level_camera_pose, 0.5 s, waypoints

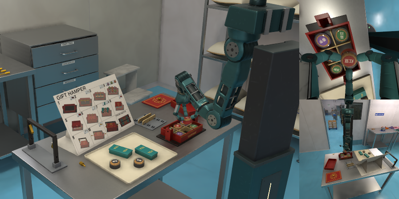R 227 836 1701, 20 97 -10, 4 -11 -99, 43, tips 0 -31 137, 25 15 137, -25 15 136. Base. Camera 936, 2 40 92, 100 -4 0
R557709675520597490504489401043t500500500i500500500m500500500 B500500500

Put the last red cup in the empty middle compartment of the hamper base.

R557722675520597490504489401028t500503498i497496498m503496498
